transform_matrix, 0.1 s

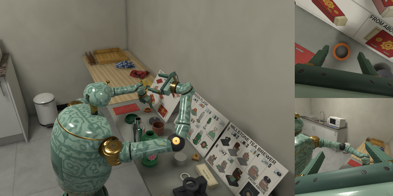R 509 -83 1267, -28 96 -7, 88 29 39, 110. L 747 294 827, 42 4 -90, 9 -100 0, 78. Base. Camera -289 -1048 1908, 52 68 -51, 80 -60 1
right matrix: -0.389 0.876 -0.283 0.509 -0.046 0.289 0.956 -0.083 0.920 0.385 -0.072 1.267; gripper: 0.110
left matrix: 0.901 0.086 0.425 0.747 0.079 -0.996 0.035 0.294 0.426 0.002 -0.905 0.827; gripper: 0.078
base: 0.000 0.000 0.000

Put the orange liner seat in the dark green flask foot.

right matrix: -0.389 0.876 -0.283 0.508 -0.046 0.289 0.956 -0.082 0.920 0.385 -0.072 1.267
left matrix: 0.901 0.088 0.426 0.747 0.081 -0.996 0.036 0.294 0.427 0.003 -0.904 0.809
